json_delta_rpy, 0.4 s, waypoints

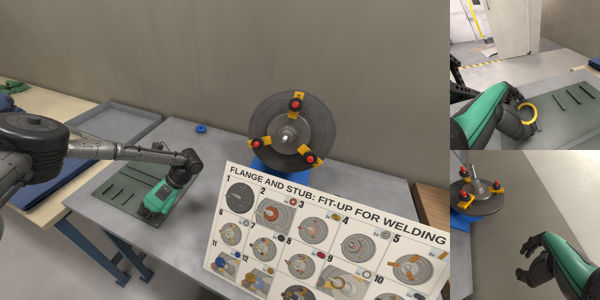R 467 -409 335, 71 -17 -68, 63 60 50, 30, tips 15 24 124, 24 69 125, 6 69 125, -10 40 66, -21 39 59. L 375 350 22, 10 53 -84, 98 -20 0, 31, tips 15 -14 124, 15 -76 126, 6 -44 68, -10 -41 60, -22 -41 55. Base. Head 14 40. Camera 94 21 567, 73 19 -66, 25 -97 -1

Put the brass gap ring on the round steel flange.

{"right": {"position": {"x": -0.4, "y": -0.1, "z": 0.1}, "thumb": {"thumb_x": 0.2, "thumb_y": -0.7, "thumb_z": -0.2}, "ring": {"ring_x": 0.0, "ring_y": 0.1, "ring_z": 0.1}, "little": {"little_x": 0.2, "little_y": 0.0, "little_z": 0.0}}, "left": {"position": {"x": 6.2, "y": -22.2, "z": 61.8}, "rotation": {"roll": -5.6, "pitch": -6.4, "yaw": 5.1}, "grip": 0.29, "thumb": {"thumb_x": 0.0, "thumb_y": -1.7, "thumb_z": 0.1}, "index": {"index_x": 0.2, "index_y": 2.6, "index_z": -0.2}, "middle": {"middle_x": 0.0, "middle_y": 0.0, "middle_z": 3.8}, "ring": {"ring_x": 0.2, "ring_y": 0.2, "ring_z": 2.7}, "little": {"little_x": 0.7, "little_y": 1.2, "little_z": 2.5}}, "base": {"forward": 0.1, "left": 0.1, "turn_left": 0.0}}
